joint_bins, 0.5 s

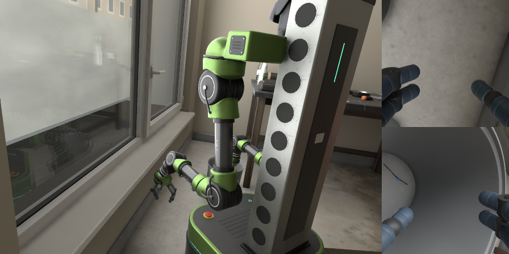R joints 7 -6 103 1 -93 0, 518 -270 260, 68 -7 -73, 72 -11 68, 70, tips 0 -43 146, 12 43 147, -12 43 147. L joints -1 -20 113 156 66 54, 385 237 239, 2 -14 -99, 69 72 -9, 54, tips 0 36 145, 12 -35 146, -12 -35 147. Torso joints 109. Camera -583 794 967, 78 -55 -29, -55 -83 10

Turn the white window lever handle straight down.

138 131 167 141 76 111 141 128 128 128 128 128 128 128 128 128 128 128 128 128 128 128 110 128 128 128 128 128 128 128 128 128 128
